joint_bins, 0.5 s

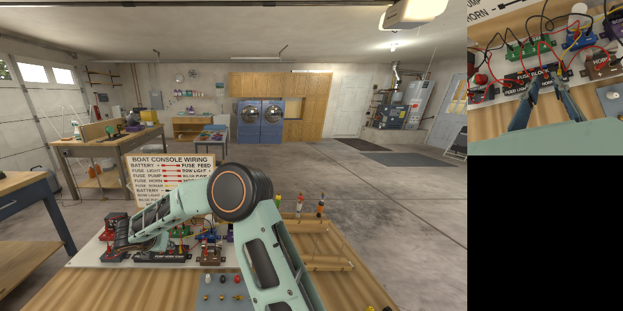R joints -23 43 40 97 -79 54 105, 515 410 111, 59 0 -81, 1 -100 0, 31. Torso joints 323. Base. Camera 13 136 680, 94 1 -34, 1 -100 0

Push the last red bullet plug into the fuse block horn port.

150 106 166 107 197 162 65 56 128 128 128 128
